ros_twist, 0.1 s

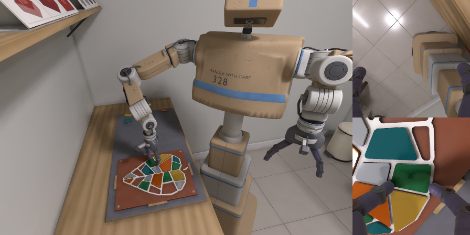R 330 -302 46, 0 0 -100, -37 -93 0, 49, tips 0 -33 146, 0 33 147. L 324 261 284, 0 0 -100, 0 -100 0, 126, tips 0 75 146, 0 -74 147. Base. Camera 868 157 753, -72 -42 -55, -49 87 -3

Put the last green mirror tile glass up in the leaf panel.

right_twist: {linear: {x: 0.000, y: -0.003, z: 0.014}, angular: {x: 0.00, y: 0.00, z: 0.00}}
right_gripper: {position: 0.050}
right_thumb: {thumb_x: 0.000, thumb_y: 0.000, thumb_z: 0.000}
right_index: {index_x: 0.000, index_y: 0.000, index_z: 0.000}
left_twist: {linear: {x: 0.000, y: 0.000, z: 0.000}, angular: {x: 0.00, y: 0.00, z: 0.00}}
left_gripper: {position: 0.126}
left_thumb: {thumb_x: 0.000, thumb_y: 0.000, thumb_z: 0.000}
left_index: {index_x: 0.000, index_y: 0.000, index_z: 0.000}
cmd_vel: {linear: {x: 0.000, y: 0.000}, angular: {z: 0.00}}
